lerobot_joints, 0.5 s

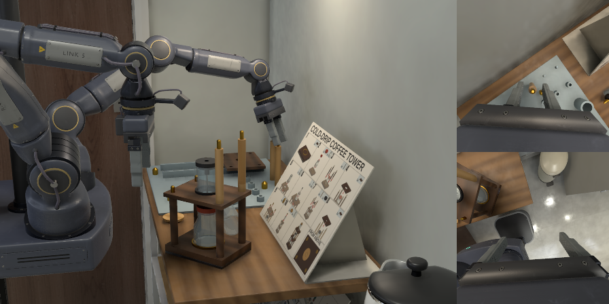R joints -2 -22 -10 119 -24 80 7, 241 -335 293, 0 0 -100, -20 -98 0, 110. L joints 13 56 5 43 -7 63 -51, 702 299 159, 28 -24 -93, -64 -77 0, 39. Torso joints 506. Base. Camera 172 -1631 712, 18 94 -28, 98 -19 -1
{"right_j1.pos": -1.5, "right_j2.pos": -22.1, "right_j3.pos": -10.2, "right_j4.pos": 119.5, "right_j5.pos": -23.9, "right_j6.pos": 80.2, "right_j7.pos": 7.3, "right_grip.pos": 100, "left_j1.pos": 12.6, "left_j2.pos": 56.1, "left_j3.pos": 5.0, "left_j4.pos": 43.5, "left_j5.pos": -7.4, "left_j6.pos": 63.3, "left_j7.pos": -50.8, "left_grip.pos": 35, "t1.pos": 505.7, "forward.pos": 0.0, "left.pos": 0.0, "turn_left.pos": 0.0}

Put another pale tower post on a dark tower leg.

{"right_j1.pos": -1.5, "right_j2.pos": -22.1, "right_j3.pos": -10.2, "right_j4.pos": 119.5, "right_j5.pos": -23.9, "right_j6.pos": 80.2, "right_j7.pos": 7.3, "right_grip.pos": 100, "left_j1.pos": 14.5, "left_j2.pos": 58.4, "left_j3.pos": 5.2, "left_j4.pos": 47.3, "left_j5.pos": -7.3, "left_j6.pos": 56.7, "left_j7.pos": -52.2, "left_grip.pos": 35, "t1.pos": 505.7, "forward.pos": 0.0, "left.pos": 0.0, "turn_left.pos": 0.0}
